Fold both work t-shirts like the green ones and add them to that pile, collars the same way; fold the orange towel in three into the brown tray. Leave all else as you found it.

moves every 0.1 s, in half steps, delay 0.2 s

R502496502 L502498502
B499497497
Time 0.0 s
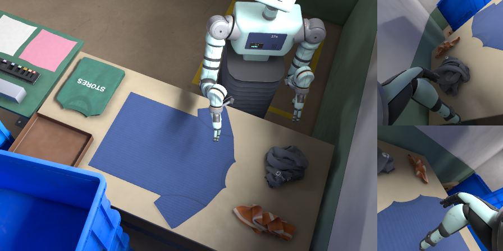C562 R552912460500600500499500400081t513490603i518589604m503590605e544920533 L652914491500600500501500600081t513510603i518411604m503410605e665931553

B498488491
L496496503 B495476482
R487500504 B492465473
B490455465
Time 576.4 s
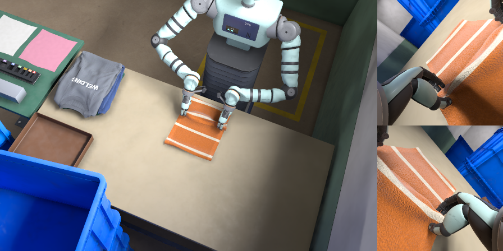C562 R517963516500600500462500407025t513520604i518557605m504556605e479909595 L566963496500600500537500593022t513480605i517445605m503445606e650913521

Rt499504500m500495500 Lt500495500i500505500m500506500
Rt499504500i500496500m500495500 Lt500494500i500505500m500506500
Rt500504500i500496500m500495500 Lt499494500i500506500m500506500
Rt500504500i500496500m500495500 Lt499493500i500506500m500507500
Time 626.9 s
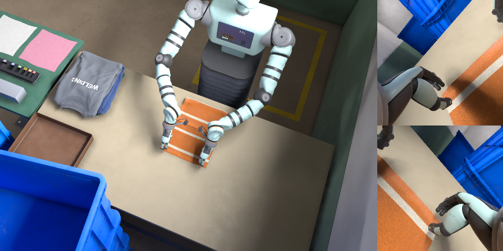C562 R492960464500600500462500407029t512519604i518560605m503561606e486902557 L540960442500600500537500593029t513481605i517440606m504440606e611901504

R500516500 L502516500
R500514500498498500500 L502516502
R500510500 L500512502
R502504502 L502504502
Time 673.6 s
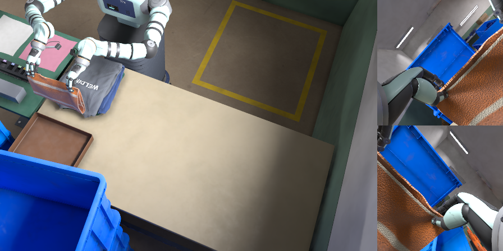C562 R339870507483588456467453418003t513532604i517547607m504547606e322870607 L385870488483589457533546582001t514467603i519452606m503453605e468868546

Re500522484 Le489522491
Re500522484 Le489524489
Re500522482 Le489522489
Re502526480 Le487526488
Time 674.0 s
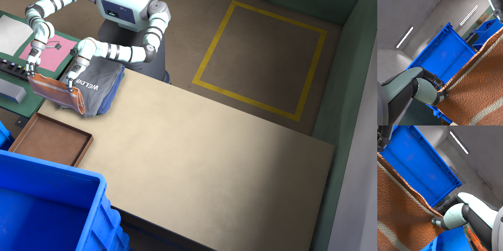C562 R339869507483588456467453418003t513532604i517547607m504547606e321873605 L385870488483588457533547582001t514467603i519452606m503453605e467871544

Re502526480 Le485526490
Re502524482 Le485524490
Re502524482 Le485524490
Re502524480 Le485524490
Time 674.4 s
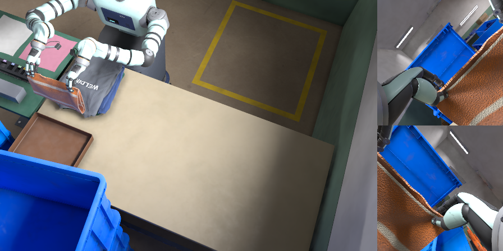C562 R339869507483588456467453418003t513532604i517547607m504547606e321878601 L385870488483588457533547582001t514467603i519452606m503453605e465876542

R502496502e505526478 Le485524490
Re505528478 Le483526490
Re505526478 Le483526490
R501496504e504522482 L502498502e485522492
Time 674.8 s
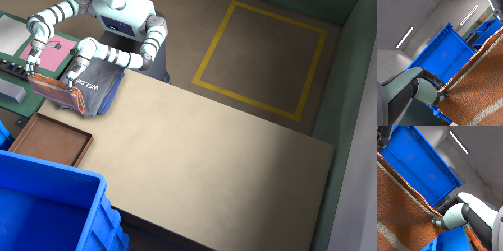C562 R339869507483588456467453418003t513532604i517547607m504547606e321883597 L385870488483589457533547582001t514467603i519452606m503453605e462881539

Re504518486 Le486516496
R503496504e505514489 Le488514497
R503500504e503514490 L503498506e490514497
Re503514490 Le493514495
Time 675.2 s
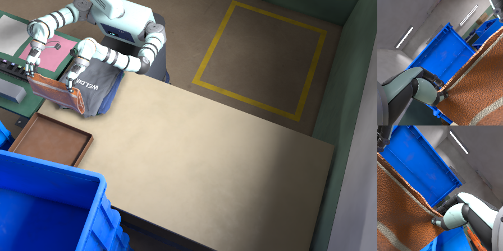C562 R339869507483588456467453418003t513532604i517547607m504547606e322888594 L385869488483588457533547582001t514467603i519452606m503453605e459886538

R500502500
hold
R502496502
hold
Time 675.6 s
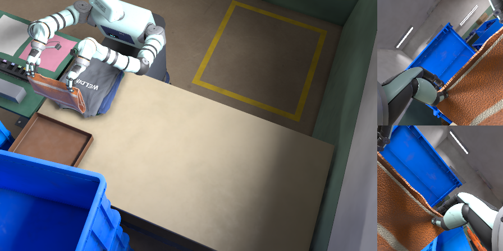C562 R339869507483588456467453418003t513532604i517547607m504547606e322889593 L385870488483588457533547582001t514467603i519452606m503453605e458887537

hold
hold
hold
hold
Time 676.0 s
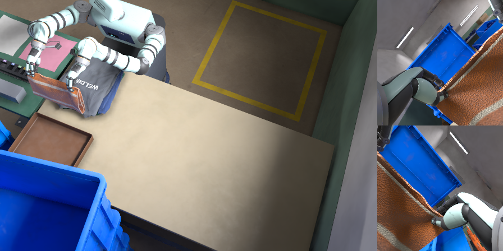C562 R339869507483588456467453418003t513532604i517547607m504547606e322889593 L385869488483588456533547582001t514467603i519452606m503453605e458887537

hold
hold
hold
hold
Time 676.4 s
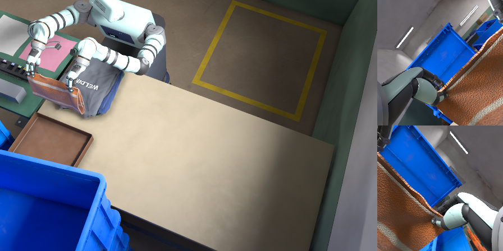C562 R339869507483588456467453418003t513532604i517547607m504547606e322889593 L385870488483588457533547582001t514467603i519452606m503453605e458887537

hold
hold
hold
hold
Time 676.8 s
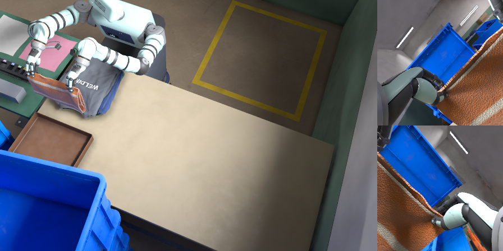C562 R339869507483588456467453418003t513532604i517547607m504547606e322889593 L385870488483588457533547582001t514467603i519452606m503453605e458887537

L502498502
hold
hold
hold
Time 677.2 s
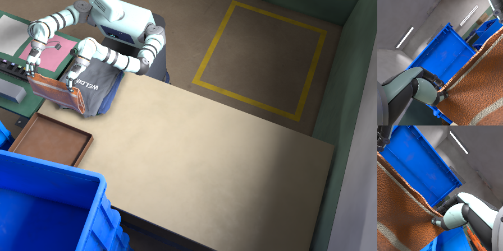C562 R339869507483588456467453418003t513532604i517547607m504547606e322889593 L385870488483588457533547582001t514467603i519452606m503453605e458887537

hold
hold
hold
hold
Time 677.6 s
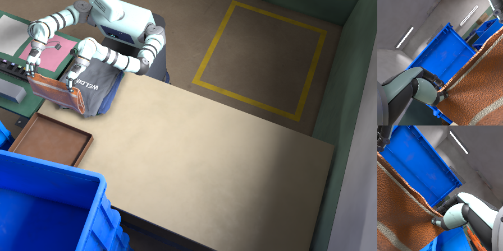C562 R339869507483588456467453418003t513532604i517547607m504547606e322889593 L385870488483588457533547582001t514467603i519452606m503453605e458887537

hold
hold
hold
hold
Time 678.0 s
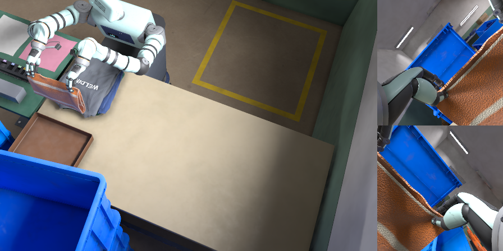C562 R339869507483588456467453418003t513532604i517547607m504547606e322889593 L385870488483588457533547582001t514467603i519452606m503453605e458887537

hold
hold
hold
hold
